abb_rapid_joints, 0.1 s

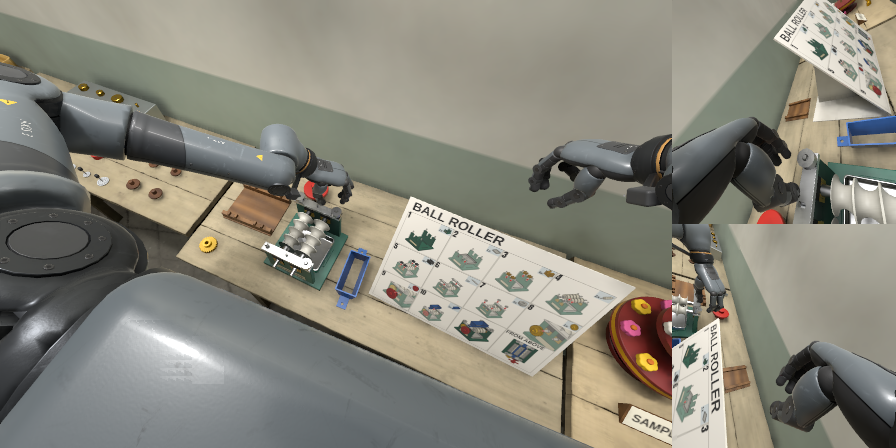R joints 18 64 -14 129 67 -72 10, 521 -215 1149, 1 -1 -100, 78 62 0, 21, tips 17 28 123, 25 66 125, 6 65 125, -13 40 67. L joints 54 77 -90 118 58 -20 13, 496 188 949, 0 1 -100, -59 80 1, 34, tips 16 -21 124, 26 -72 125, 6 -72 125, -13 -40 67. Torso joints 809. Base. Head 22 60. Camera 111 25 1546, 46 18 -87, 37 -93 0
T_ROB_R: MoveAbsJ [18.2,64.5,-14.2,128.6,67.2,-71.7,9.6], vmax, fine, tool0;
T_ROB_R: g_MoveTo 21.2;
T_ROB_R: Set_thumb [17.1,28.1,123.2];
T_ROB_R: Set_index [25.3,66.3,124.8];
T_ROB_R: Set_middle [5.6,65.4,124.7];
T_ROB_R: Set_ring [-13.1,40.3,66.7];
T_ROB_L: MoveAbsJ [53.6,77.3,-89.8,117.5,58.1,-20.3,12.8], vmax, fine, tool0;
T_ROB_L: g_MoveTo 34.5;
T_ROB_L: Set_thumb [16.3,-21.0,123.5];
T_ROB_L: Set_index [25.8,-72.0,125.1];
T_ROB_L: Set_middle [5.6,-72.0,124.7];
T_ROB_L: Set_ring [-13.1,-40.5,66.9];
Set_torso [808.6];
Set_base [0.0,0.0,0.0];
Set_head [21.7,60.2];

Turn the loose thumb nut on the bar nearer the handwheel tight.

T_ROB_R: MoveAbsJ [18.0,64.5,-14.1,128.8,67.2,-71.7,9.6], vmax, fine, tool0;
T_ROB_R: g_MoveTo 21.4;
T_ROB_R: Set_thumb [17.2,28.1,123.2];
T_ROB_R: Set_index [25.1,66.4,124.8];
T_ROB_R: Set_middle [5.6,65.5,124.7];
T_ROB_R: Set_ring [-13.2,40.4,66.3];
T_ROB_L: MoveAbsJ [47.5,77.3,-85.1,119.9,46.4,-23.1,24.1], vmax, fine, tool0;
T_ROB_L: g_MoveTo 32.5;
T_ROB_L: Set_thumb [17.3,-23.0,123.5];
T_ROB_L: Set_index [25.8,-70.0,125.0];
T_ROB_L: Set_middle [5.6,-71.8,124.8];
T_ROB_L: Set_ring [-13.2,-40.5,66.2];
